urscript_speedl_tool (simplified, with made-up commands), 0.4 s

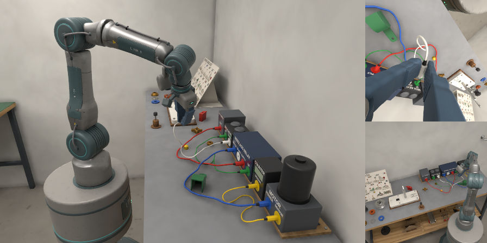R -1 360 853, 3 92 39, -54 -31 78, 11. Base. Camera 586, 0 40 92, 100 0 0

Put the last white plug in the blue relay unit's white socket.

speedl(in_tool([-0.087, -0.113, 0.128, 0.21, -0.28, 0.83]), a=5)
rq_move(233)
set_base([0.000, 0.000, 0.000])
